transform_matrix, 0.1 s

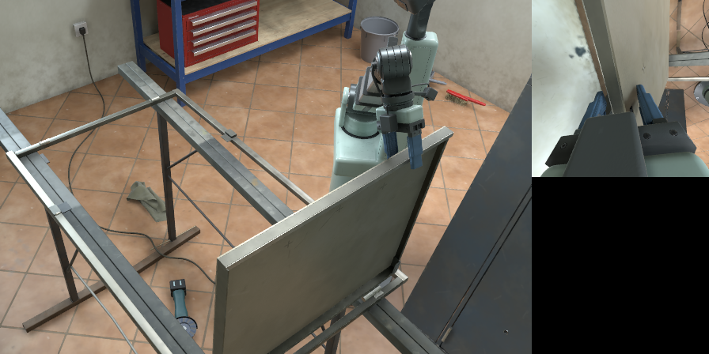R 69 929 1474, -25 39 -89, 63 -63 -46, 56. Camera 320 1964 2320, 4 -74 -67, -99 -9 5
matrix: 0.738 0.628 -0.247 0.069 0.668 -0.631 0.393 0.929 0.091 -0.455 -0.886 1.474; gripper: 0.056

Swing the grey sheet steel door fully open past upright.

matrix: 0.733 0.631 -0.256 0.029 0.676 -0.631 0.381 0.969 0.079 -0.452 -0.888 1.466; gripper: 0.067
